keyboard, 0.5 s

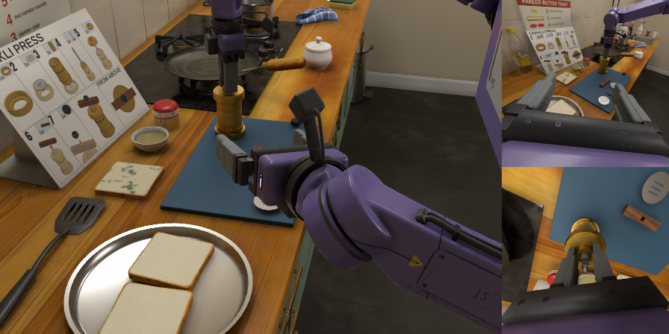R -54 476 1073, 0 100 0, 33 0 -94, 27. L 12 329 555, -38 17 91, 92 13 36, 94. Base. Camera 616, 0 55 84, 100 1 0

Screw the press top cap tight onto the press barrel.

R> r1 e7 x27
